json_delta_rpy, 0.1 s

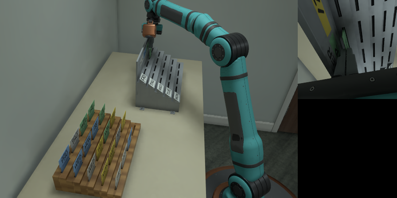R 566 -627 223, 2 13 -99, -100 6 -1, 0. Base. Camera 473 739 812, 5 -82 -58, -99 -9 4

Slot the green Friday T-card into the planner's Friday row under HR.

{"arm": {"position": {"x": 0.2, "y": -0.2, "z": -3.4}}}
